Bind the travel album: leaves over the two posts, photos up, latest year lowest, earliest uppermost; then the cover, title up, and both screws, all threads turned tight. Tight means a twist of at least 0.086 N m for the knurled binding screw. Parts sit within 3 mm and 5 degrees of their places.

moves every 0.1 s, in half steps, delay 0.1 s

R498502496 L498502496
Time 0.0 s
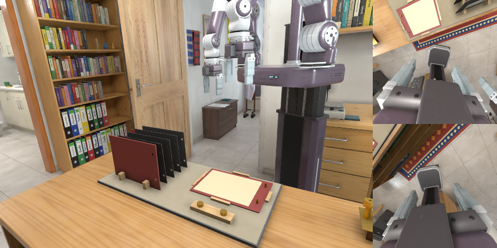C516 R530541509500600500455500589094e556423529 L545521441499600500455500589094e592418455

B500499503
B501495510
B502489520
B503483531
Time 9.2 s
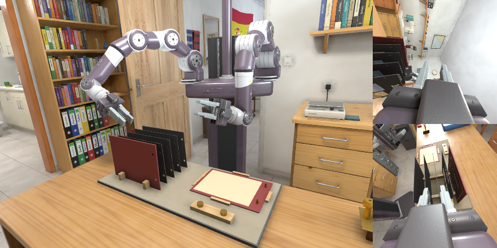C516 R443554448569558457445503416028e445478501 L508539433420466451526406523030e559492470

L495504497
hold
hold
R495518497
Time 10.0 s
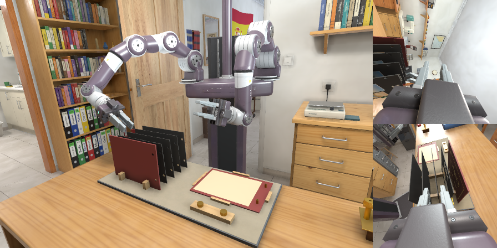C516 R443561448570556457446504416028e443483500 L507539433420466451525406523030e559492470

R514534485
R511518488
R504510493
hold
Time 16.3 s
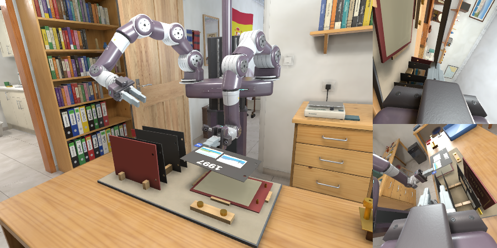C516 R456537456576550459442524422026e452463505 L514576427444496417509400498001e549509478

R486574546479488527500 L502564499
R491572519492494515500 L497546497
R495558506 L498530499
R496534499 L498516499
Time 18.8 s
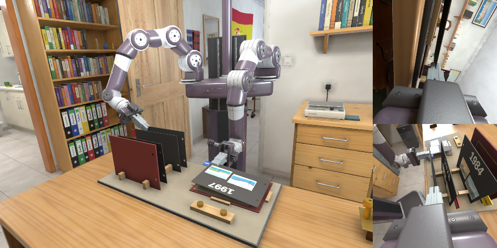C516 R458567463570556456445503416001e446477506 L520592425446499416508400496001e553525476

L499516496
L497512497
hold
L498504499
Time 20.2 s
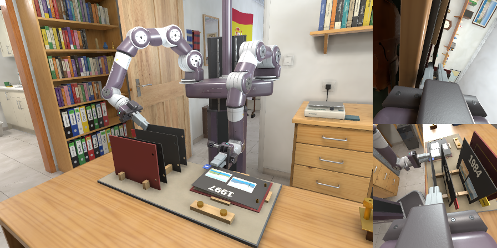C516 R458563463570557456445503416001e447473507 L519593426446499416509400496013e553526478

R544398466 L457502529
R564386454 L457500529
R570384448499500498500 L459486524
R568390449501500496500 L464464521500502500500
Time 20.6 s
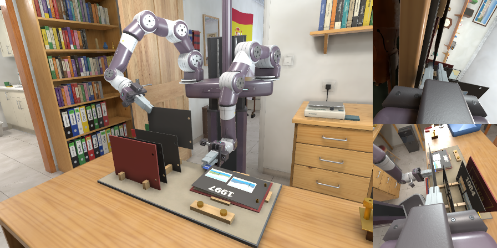C516 R466543457569557456445503417001e459456507 L511593432446499416509400496013e546526484

R555408446507502490500 L476430511494508502500
R541432442517506478500 L487400500487514504517
R519464436526510467500 L493374492479524508500
R501490433534514459500 L499358488472534510500
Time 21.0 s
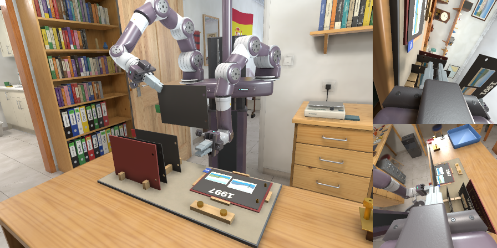C516 R479523446572555458443511418001e471446506 L506579435442495419510400499013e543515485

R490504430538516453500 L500348487465540515500
R487506429542518450500 L503348489463540515500
R488506431542518452500 L504376493470532511500
R488506431540518453500 L503414495479524508500
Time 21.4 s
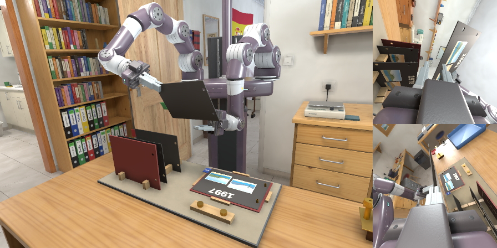C516 R479522433583542463445549432001e464456494 L507548433425474439520403517030e554497474

R485506429540518453500 L499456498487514506500
R485506427542518450500
R484506432539518455500 L497500497
R487508441532516461500
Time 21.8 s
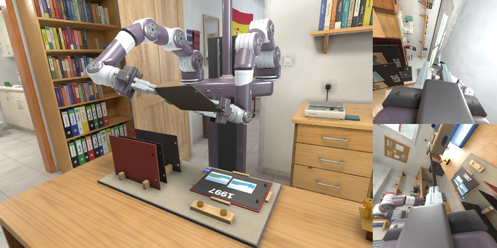C516 R477522419590524463461582458001e459472484 L508537433420465450525406524030e560490471

R490506459520510475500
R493504477511506486500
R495504489
hold
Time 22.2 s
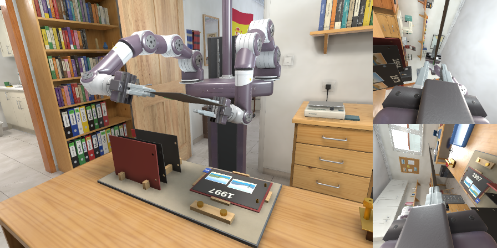C516 R475522411591513460475594475001e457482480 L508536433420465451526407525030e560490471

hold
hold
R496502495499500498500
L495502497
L485496490
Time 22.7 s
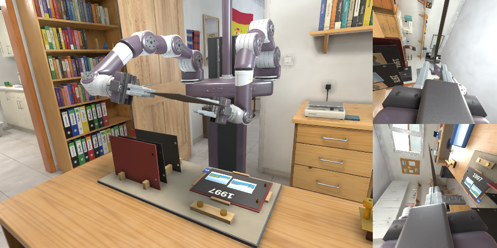C516 R475522411590513459476594476001e457482480 L508536433420465451526407525030e560491471

R495504497 L472490481
L459486475
L454484472499500498500
L457484473
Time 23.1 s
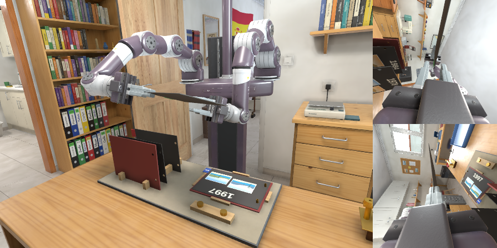C516 R475522411591512459476594476001e457482480 L503534430420465451526407525030e558489471

L465486479501500498470
L480494487
hold
hold
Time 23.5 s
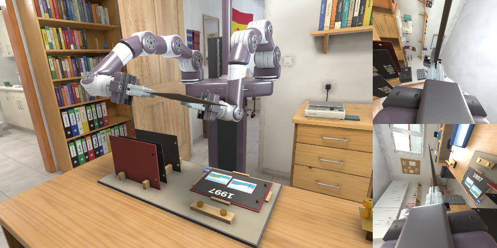C516 R475522411590513459476594476001e457482480 L496531426420466451525406525001e556488472

R497502497500500500525
hold
L495504497
hold
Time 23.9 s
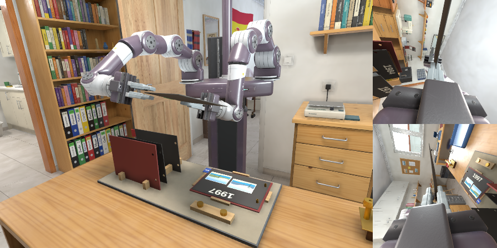C516 R475522411590513459476594476027e457482480 L496531426420466451525406525001e556488472

R493504498
R477502507
R456500515498500501500 L499504498500498500500
R438504529490496509500 L501514498502496499500
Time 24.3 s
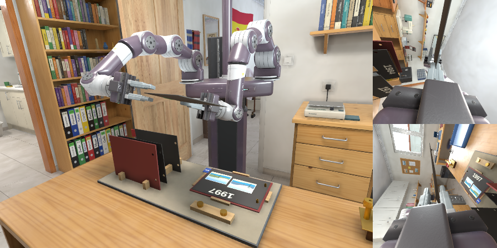C516 R474522411590513459476594476026e457482481 L496531426420466451525406524001e556488472

R428514538481492522500 L508532500506492498500
R429528544469488536500 L523568501515482494500
R436540546458484548500 L540602503524474491500
R442542544455482551500 L549618504528470490500
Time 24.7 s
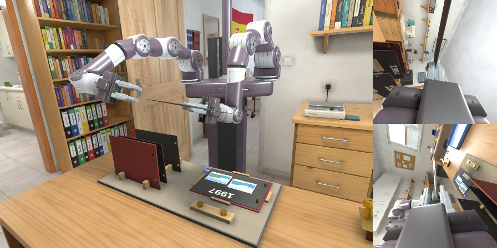C516 R461525419590521461464585462026e450485485 L499538426423470444522405521001e554491473

R443542542456480550500 L550622506528468490500
R443542540458482550500 L550624506528466490500
R443542540456482550500 L550624506528468490500
R442544542456482550500 L539610505521476492500
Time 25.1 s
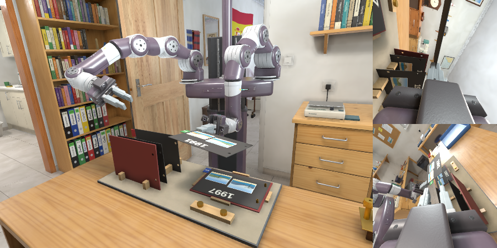C516 R450533429584540462446552434026e447483491 L509562428437488424512401505001e550502477

R441548540458482550500 L524592503513484496500
R452560529468486539500 L509576502508492498500
R468572518478490525500 L502564499
R483570507489496514500 L499546498
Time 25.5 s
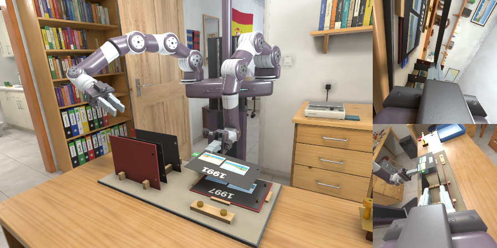C516 R439542438573554457444511418026e444480497 L515582429446499416509401496001e548515480

R494558500 L498528499
R497534497 L498514501
L498508501
hold
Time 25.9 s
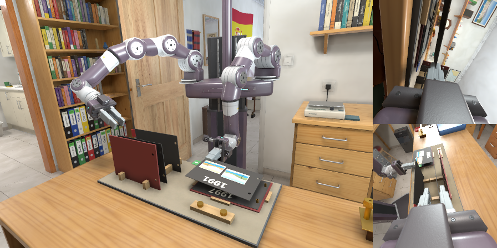C516 R438554439570556456445503417026e443486497 L515588429447500415509401495001e549521481

hold
R495518497500500500503 L506504492
R493534498 L513508488
R495554497 L519510486499500498500
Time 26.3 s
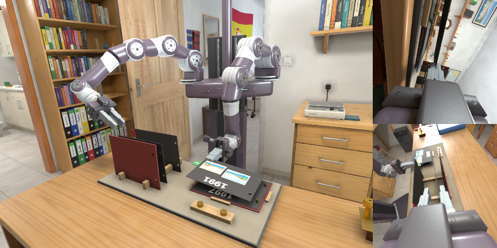C516 R437556439570556456445503417029e443487497 L516589428447500415509401495001e549521480

R498564494502500499500 L517508487
R505554490 L515506487
R511536486 L508506491
R509520487 L503508497
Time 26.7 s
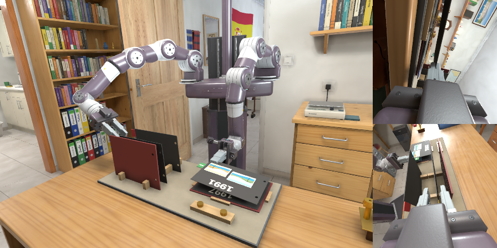C516 R439566438571556456445504416029e442495496 L520590426446500416508400495001e553522477

R504512493500500500471 L499510498
R498506494 L498510499
L497510497
L494508495
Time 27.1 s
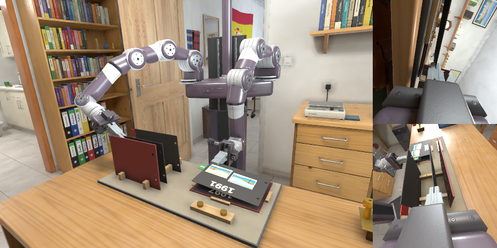C516 R440568437570556456445504416001e442496495 L521591426447500416508400495001e553523477

L494506493
hold
L496502501
L499502504
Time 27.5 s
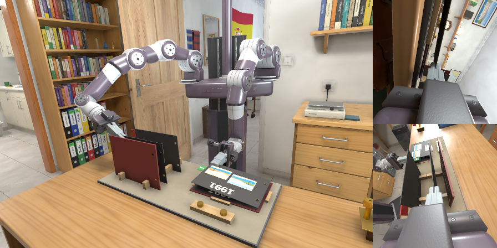C516 R440568437570556456445504416001e442496495 L520592425447500415508400495001e553524477

L499504504
L498508501
L498512499
L498510499
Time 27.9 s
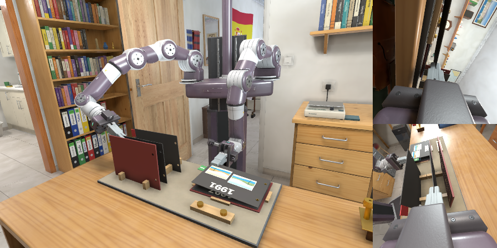C516 R440568437570556456445504416001e442496495 L520592426446500416508400495001e553525477

hold
hold
L498504499500500500512
hold
hold
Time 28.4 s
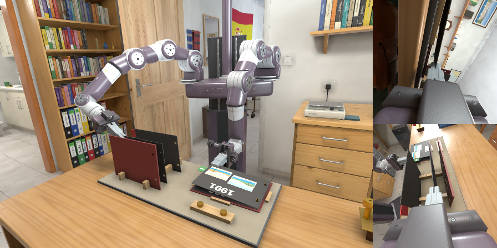C516 R440568437570556456445504416001e442496495 L520593426446500416508400495012e554526478

hold
R497500497 L498502499
R497486497 L492502502
R499466496 L485500506
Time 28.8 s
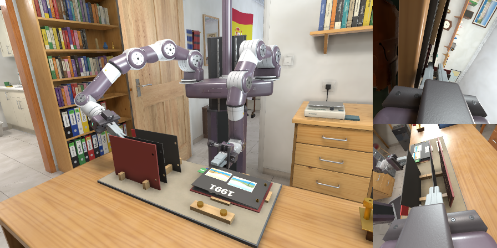C516 R440567437570556456445504416001e443496495 L520593426446500416508400495013e554526478

R507440490500500500500 L473500516
R523416481 L462498526
R546396466 L460488526
R564386454 L467470522498502501500
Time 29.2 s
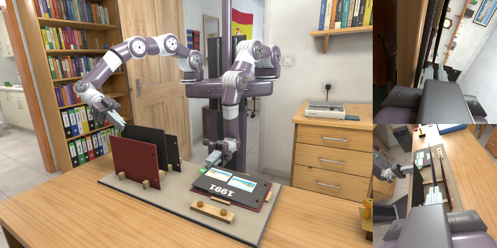C516 R444553434570556456445503417001e445485494 L514592430446500416508400495013e549525481

R571386450 L477438513494506502500
R569392451501500498500 L483404505489514505517
R561408453507502490500e538446501 L485376498479524508500e516414464
R552430458515506481500 L487358498470534511500
